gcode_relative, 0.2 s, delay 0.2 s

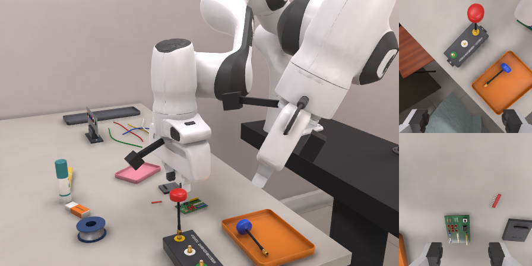R 640 98 66, 0 1 -100, 15 -99 -1, 50. L 584 348 185, 37 -19 -91, -66 -74 -12, 80. Camera 886 810 425, -37 -87 -32, -92 39 -1

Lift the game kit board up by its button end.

T1 G91 G1 X0.7 Y1.6 Z-2.1 A0.2 B0.1 C0.1 S50.0
T2 G91 G1 X0.3 Y-0.3 Z0.4 A-0.8 B0.2 C0.8 S80.0
